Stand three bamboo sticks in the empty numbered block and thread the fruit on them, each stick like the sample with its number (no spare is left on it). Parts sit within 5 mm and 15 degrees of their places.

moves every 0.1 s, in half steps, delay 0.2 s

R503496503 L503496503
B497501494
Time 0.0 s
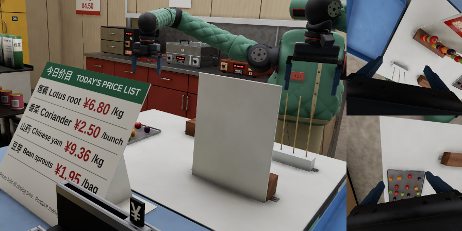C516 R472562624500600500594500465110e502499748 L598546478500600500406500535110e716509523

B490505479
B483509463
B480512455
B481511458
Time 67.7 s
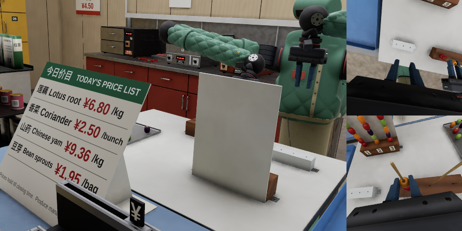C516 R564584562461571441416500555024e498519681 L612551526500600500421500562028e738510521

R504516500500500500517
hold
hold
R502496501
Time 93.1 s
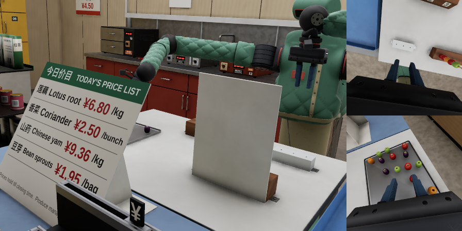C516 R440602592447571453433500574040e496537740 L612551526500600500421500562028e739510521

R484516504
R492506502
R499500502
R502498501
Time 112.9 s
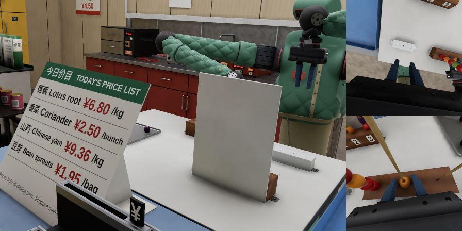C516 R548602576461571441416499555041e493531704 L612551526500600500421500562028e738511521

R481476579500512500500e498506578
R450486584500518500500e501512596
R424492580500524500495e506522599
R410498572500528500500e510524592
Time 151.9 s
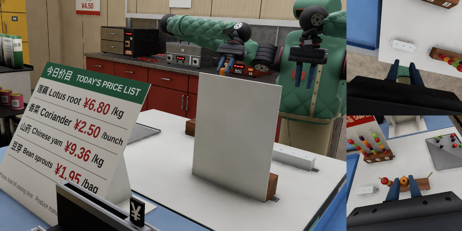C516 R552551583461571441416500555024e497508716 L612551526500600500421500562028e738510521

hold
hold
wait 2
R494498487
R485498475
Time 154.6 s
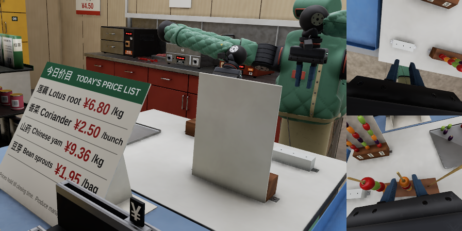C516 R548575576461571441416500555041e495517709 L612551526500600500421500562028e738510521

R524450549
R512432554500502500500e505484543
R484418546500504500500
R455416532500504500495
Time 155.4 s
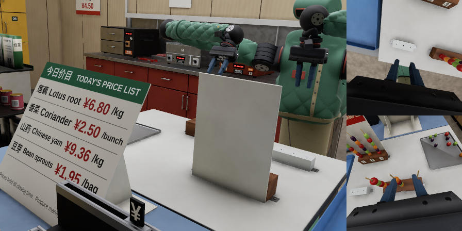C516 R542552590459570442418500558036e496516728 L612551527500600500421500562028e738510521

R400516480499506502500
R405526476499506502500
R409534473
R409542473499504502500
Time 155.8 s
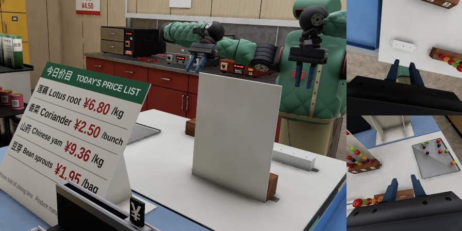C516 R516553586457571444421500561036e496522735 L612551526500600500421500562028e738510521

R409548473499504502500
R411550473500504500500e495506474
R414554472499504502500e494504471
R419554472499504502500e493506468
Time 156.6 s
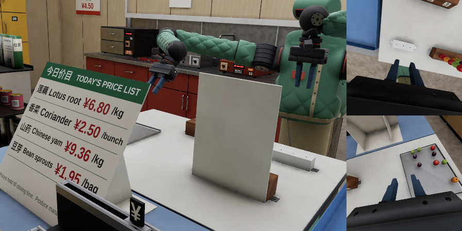C516 R478575574454571447424500565036e495527730 L612551526500600500421500562028e739510521

R421564476500504500500
R424566478e494510440
R432562481499502502500e495510446
R439558485499502502500e496514449
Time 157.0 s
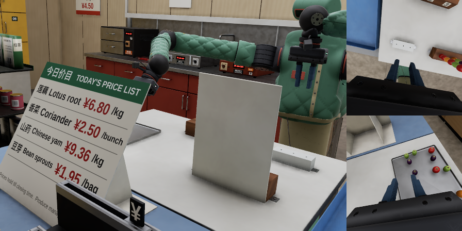C516 R457592568453571448426500568036e493530720 L612551526500600500421500562028e739510521

R455546489e496516451
R471534494499502502500e498514461
R486520496e498508464
R496510500
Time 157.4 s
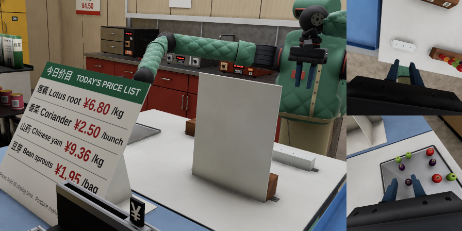C516 R445603565452571449427500569036e493532715 L612551526500600500421500562028e739510521

hold
R502498501
hold
hold
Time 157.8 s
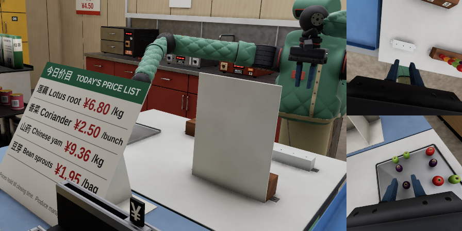C516 R443607564451570449428500569036e493533713 L612551526500600500421500562028e739510521

hold
R504514500
R504532500
R503538502
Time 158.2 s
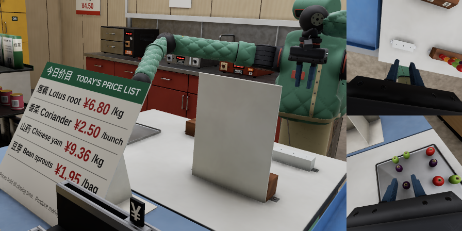C516 R443608564451570449428500569036e493533713 L612551526500600500421500562028e739510521

R503532502
R504520500
R503510502
R503500502
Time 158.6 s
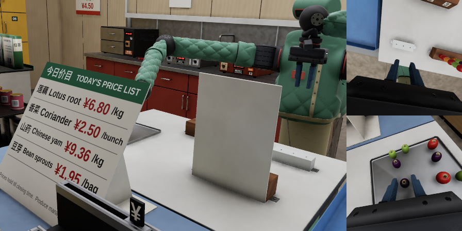C516 R443616564451571449428500569036e492536711 L612551526500600500421500562028e739510521

hold
R504496500500500500484
hold
R502496501
hold
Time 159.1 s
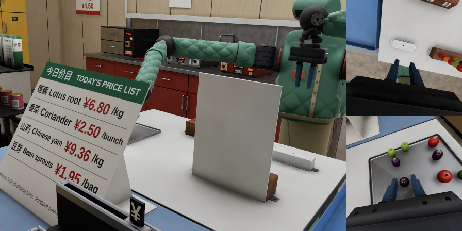C516 R443617564451570449428500569036e492536711 L612551526500600500421500562028e739510521

hold
hold
R503474502
R506450501
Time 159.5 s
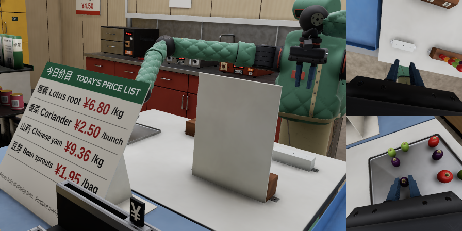C516 R443617564451571449428500569022e492536711 L612551526500600500421500562028e739510521

R524428503
R545416506500498500500e502472504
R563416507
R578424509500498500500
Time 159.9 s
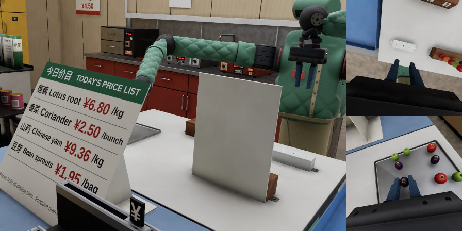C516 R446606565451570448428500569022e493532716 L612551526500600500421500562028e739510521

R585430514501496498500
R586432516501496498500
R586436516500496500500
R589436516500496500500
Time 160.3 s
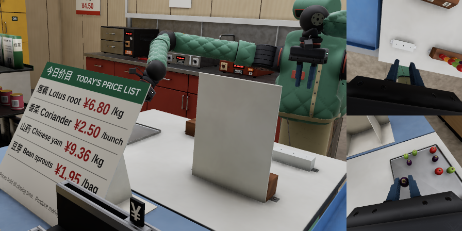C516 R462590567453571447426500567022e494529723 L612551526500600500421500562028e739510521

R589436518e503478502
R588438520500496500500
R593438520
R590440521500496500500
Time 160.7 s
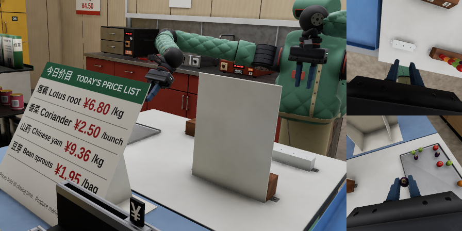C516 R481576571454570446424500565022e495525727 L612551526500600500421500562028e739510521

R590442521503496499500
R593442523501496498500
R594444521500496500500e502478489
R594446521500494500500e504472486
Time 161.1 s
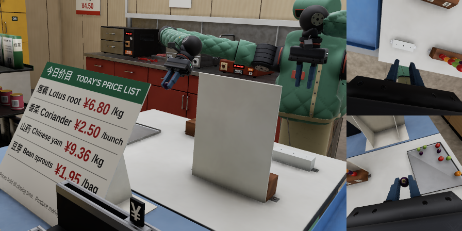C516 R501563576455571445422500563022e495523729 L612551526500600500421500562028e738510521

R597450521500494500500
R602454521500494500500
R602464517501494498500
R604472513501494498500e504466458
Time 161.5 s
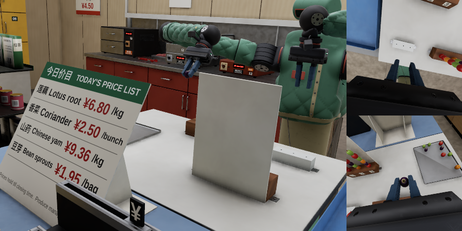C516 R521553581457570443420500560022e496517728 L612551526500600500421500562028e738510521

R600488508502494501500e504464451
R591502500500494500500e503472448
R571510498
R549510499501498498500
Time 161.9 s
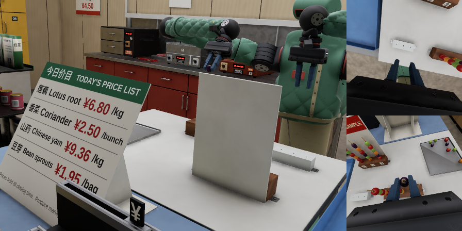C516 R543549583460570441417500556022e497510720 L612551526500600500421500562028e738510521

R531504500
R518500501500498500500
R511498502
hold
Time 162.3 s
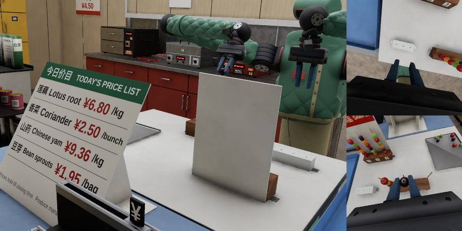C516 R552551583461571441417500555022e497508716 L612551526500600500421500562028e738510521

hold
hold
hold
hold
R492498486
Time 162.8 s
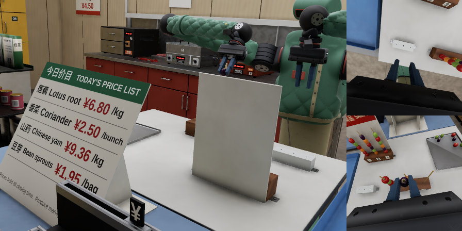C516 R553551583462571441416500555022e497508715 L612551526500600500421500562028e738510521

R484498472
R483502469
R485504475
R490504485
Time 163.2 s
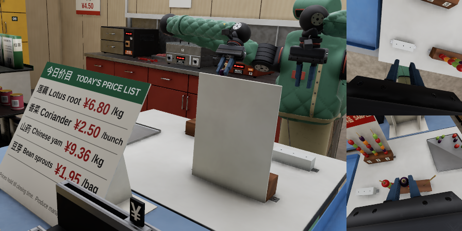C516 R549552578462571441416500554022e497509713 L612551526500600500421500562028e738510521

R498506496
R503512502e500502488
R503518502
R503528499
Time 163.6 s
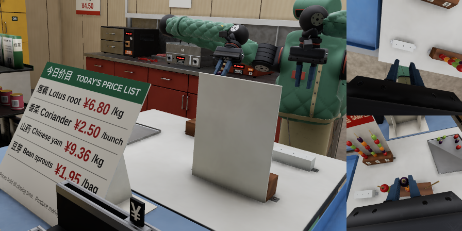C516 R548555576462571441416500555022e497509712 L612551526500600500421500562028e738510521

R503540499
R503544499
R502538501
R503526502
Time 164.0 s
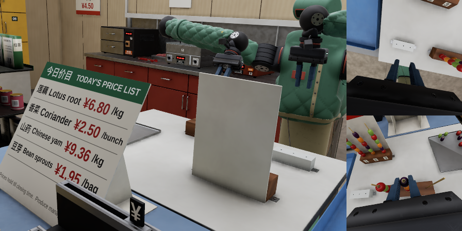C516 R548563575462571441416500555022e496513710 L612551526500600500421500562028e738510521

R505512503500500500518
hold
hold
hold
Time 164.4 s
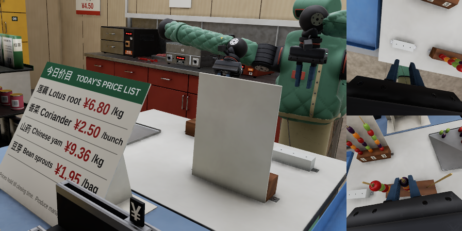C516 R548567576462571441416500555035e496514710 L612551526500600500421500562028e738510521

hold
R502498501
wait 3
R516486516e501492498
R523474535500502500500e504486509
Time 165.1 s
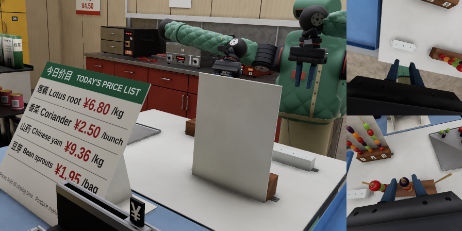C516 R548567576462571441416500555040e496515710 L612551526500600500421500562028e738510521

R515454549499508502500
R497438552500516500500
R468436542500526500500
R443446529502534501500
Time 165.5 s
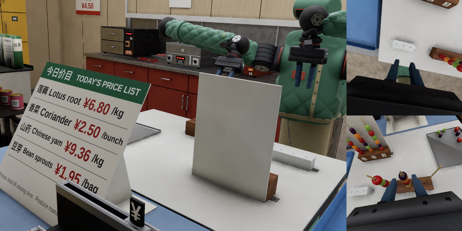C516 R550561584459570442419500558040e497512716 L612551526500600500421500562028e738510521

R427464517502538501500
R418478509500538500500e501494498
R408492506500538500500e500500496
R404504505500538500500e498508492
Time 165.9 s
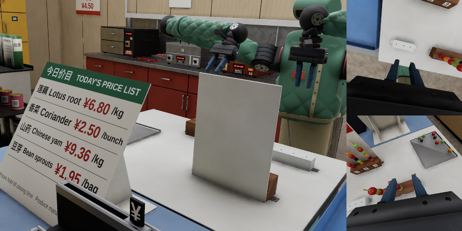C516 R537551589446571454436500577040e497510720 L612551526500600500421500562028e738510521

R402518504502536501500e497512486
R401526502501534503500e494516483
R402534497499532502500e494516478
R403540495499530502500e495514476
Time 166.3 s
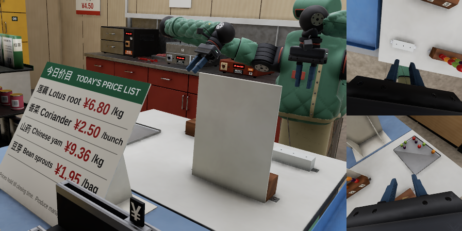C516 R517553590437571469456500590040e497512720 L612551526500600500421500562028e738510521

R405544495499528502500e496516472
R408546494500526500500e495516469
R408546494500526500500e495514465
R408548494499524502500e495518462
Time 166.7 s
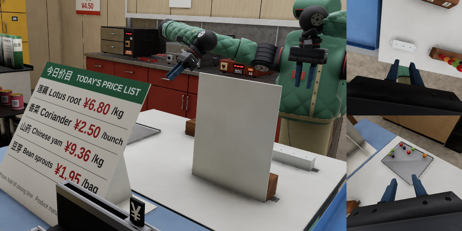C516 R495562589431571485478500598040e496515718 L612551526500600500421500562028e738510521

R411552493501522503500e495518457
R411554493501522503500e496514456
R411554493499522502500
R414552493500520500500
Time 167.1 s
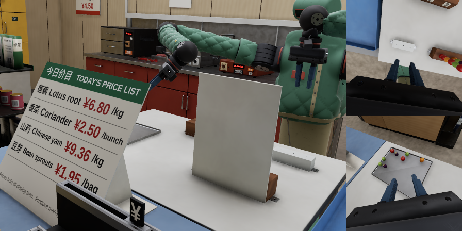C516 R472575587429571500499500600040e495519711 L612551526500600500421500562028e738510521

R415554494500518500500
R413554494499518502500
R415554494499518502500e500522437
R415556494499518502500e502520434
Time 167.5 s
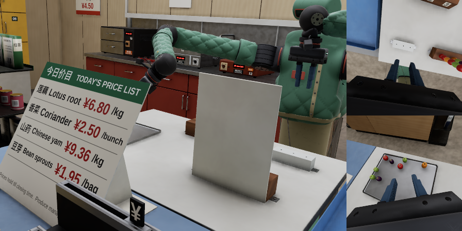C516 R452588586430571511515500599040e494524704 L612551526500600500421500562028e739510521

R421552495499516502500e503524432
R433546495500512500500e504526435
R448538497500508500500
R466524498499506502500
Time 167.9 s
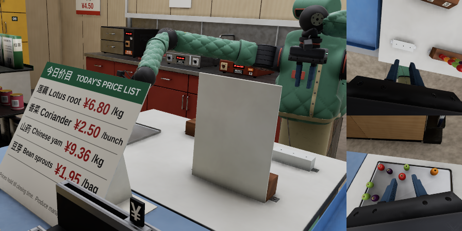C516 R435599584432571519527500596040e494527696 L612551526500600500421500562028e739510521

R481514500
R496506500
R500500500
R500498500500500500500
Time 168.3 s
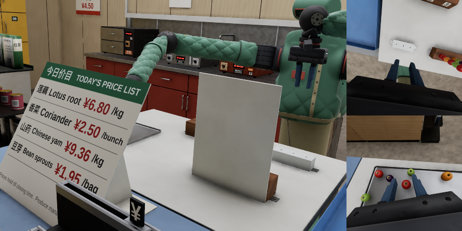C516 R426607584433571522532500595040e494530690 L612551526500600500421500562028e739510521

hold
hold
R504496500
hold
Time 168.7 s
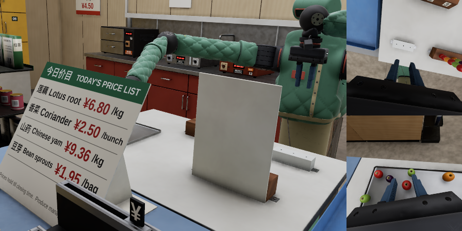C516 R426607584433571522532500595040e495530690 L612551526500600500421500562028e739510521

hold
hold
R503514502
R505532503
R503538502
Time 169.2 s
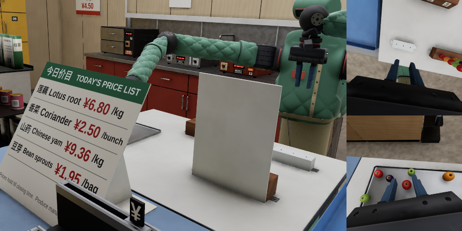C516 R426609584433571522532500595040e494531689 L612551526500600500421500562028e739510521

R502532501
R503520502
R505508503
R503500502
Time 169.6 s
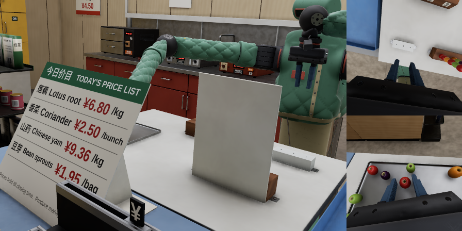C516 R426617584433571523532500595040e494534688 L612551526500600500421500562028e739510521

hold
R502496501500500500485
hold
hold
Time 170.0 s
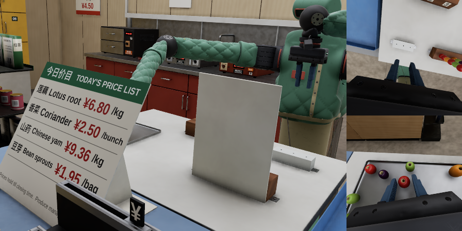C516 R426617584433571522532500595040e494535688 L612551526500600500421500562028e739510521

hold
hold
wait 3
R504472500
R508448502e504482486
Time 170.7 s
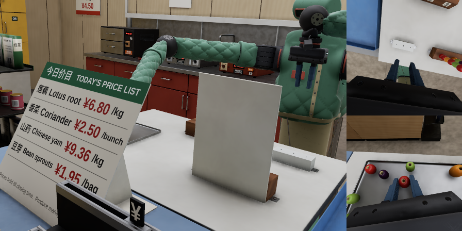C516 R426617584433571522532500595029e494535688 L612551526500600500421500562028e739510521

R527430505500494500500
R551420507500488500500
R573424511500482500500
R584436515502478501500
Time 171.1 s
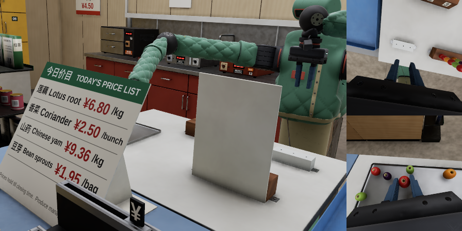C516 R430606584432571520528500596029e494529695 L612551526500600500421500562028e739510521

R590442517500474500500e499482544
R593442516500474500500
R591442515500474500500
R593442516501472498500
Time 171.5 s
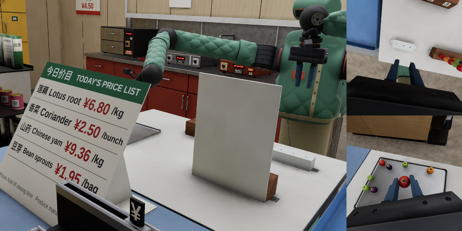C516 R446594587430571509513500599029e494525706 L612551526500600500421500562028e739510521

R594442519501472498500
R592442518500472500500e504492537
R594440519500470500500e506490534
R594440519503470499500
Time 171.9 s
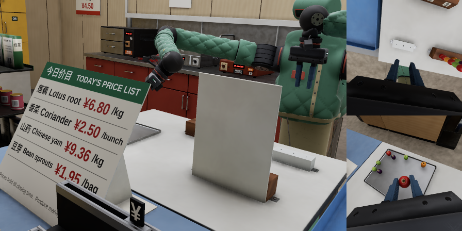C516 R468580591430571493490500599029e494523722 L612551526500600500421500562028e739510521

R595440517501468498500
R593442516500466500500
R596444515500466500500
R597444513500464500500e506496522
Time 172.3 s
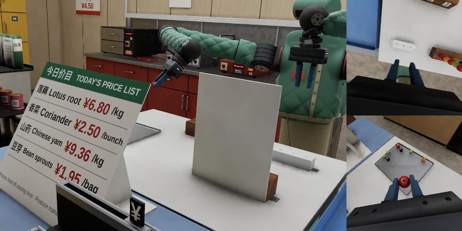C516 R485569594433571479470500595029e495523730 L612551526500600500421500562028e739510521

R599448510500462500500e506492522
R595454508501464498500e503494514
R590462505501464498500e503494511
R590468502500462500500
